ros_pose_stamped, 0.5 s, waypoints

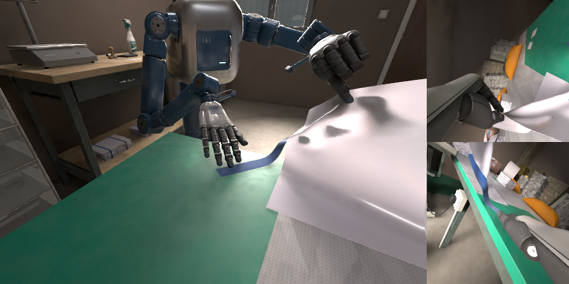R 595 -110 659, 16 -1 -99, 99 -6 16, 43, tips 79 147 106, 38 204 137, 5 220 142, -25 206 138, -57 175 121. L 839 125 925, 75 12 -65, -48 78 -41, 0, tips 18 -57 177, 24 -74 179, 9 -64 89, -14 -61 80, -31 -59 72. Camera 1183 -333 1062, -83 27 -49, 31 95 0
right_pose: {position: {x: 0.5948, y: -0.1097, z: 0.6595}, orientation: {x: 0.728, y: 0.681, z: 0.053, w: 0.060}}
right_gripper: {position: 0.0434}
right_thumb: {thumb_x: 0.0787, thumb_y: 0.1474, thumb_z: 0.1060}
right_index: {index_x: 0.0378, index_y: 0.2039, index_z: 0.1372}
right_middle: {middle_x: 0.0054, middle_y: 0.2204, middle_z: 0.1418}
right_ring: {ring_x: -0.0249, ring_y: 0.2057, ring_z: 0.1383}
right_little: {little_x: -0.0568, little_y: 0.1748, little_z: 0.1206}
left_pose: {position: {x: 0.8392, y: 0.1252, z: 0.9253}, orientation: {x: -0.324, y: 0.847, z: -0.086, w: 0.412}}
left_gripper: {position: 0.0000}
left_thumb: {thumb_x: 0.0177, thumb_y: -0.0567, thumb_z: 0.1774}
left_index: {index_x: 0.0241, index_y: -0.0739, index_z: 0.1786}
left_middle: {middle_x: 0.0089, middle_y: -0.0644, middle_z: 0.0890}
left_ring: {ring_x: -0.0142, ring_y: -0.0613, ring_z: 0.0797}
left_little: {little_x: -0.0311, little_y: -0.0592, little_z: 0.0724}

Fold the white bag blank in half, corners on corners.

right_pose: {position: {x: 0.5941, y: -0.1061, z: 0.6576}, orientation: {x: 0.616, y: 0.784, z: 0.059, w: 0.046}}
right_gripper: {position: 0.0409}
right_index: {index_x: 0.0376, index_y: 0.2034, index_z: 0.1374}
right_middle: {middle_x: 0.0069, middle_y: 0.2151, middle_z: 0.1474}
right_ring: {ring_x: -0.0255, ring_y: 0.2051, ring_z: 0.1383}
left_pose: {position: {x: 0.8394, y: 0.1251, z: 0.9253}, orientation: {x: -0.324, y: 0.847, z: -0.085, w: 0.412}}
left_thumb: {thumb_x: 0.0228, thumb_y: -0.0707, thumb_z: 0.1734}
left_index: {index_x: 0.0258, index_y: -0.0586, index_z: 0.1735}
left_middle: {middle_x: 0.0089, middle_y: -0.0645, middle_z: 0.0890}
left_ring: {ring_x: -0.0144, ring_y: -0.0617, ring_z: 0.0793}
left_little: {little_x: -0.0304, little_y: -0.0588, little_z: 0.0723}
